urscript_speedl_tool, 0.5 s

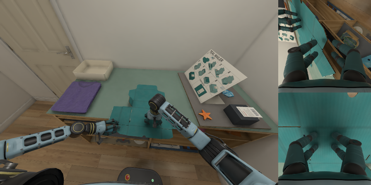R 93 598 292, 0 100 1, -100 0 9, 36, tips 19 -26 131, 19 26 131, -19 26 131, -19 -26 131. L -155 606 255, 74 60 31, -55 80 -23, 36, tips 18 26 131, 19 -26 131, -19 -26 131, -19 26 131. Base. Camera 615, 0 73 69, 100 0 0

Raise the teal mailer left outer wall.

speedl(in_tool([0.000, 0.000, 0.000, 0.00, 0.00, 0.00]), a=5) # right
rq_move(169) # right
set_thumb([0.000, 0.000, 0.000]) # right
set_index([0.000, 0.000, 0.000]) # right
set_middle([0.000, 0.002, 0.001]) # right
set_ring([0.000, 0.000, 0.000]) # right
speedl(in_tool([0.026, -0.110, 0.032, -0.22, -0.18, 0.62]), a=5) # left
rq_move(174) # left
set_thumb([0.000, 0.000, 0.000]) # left
set_index([0.000, 0.000, 0.000]) # left
set_middle([0.000, 0.000, 0.000]) # left
set_ring([0.000, 0.000, 0.000]) # left
set_base([0.000, 0.000, 0.000])
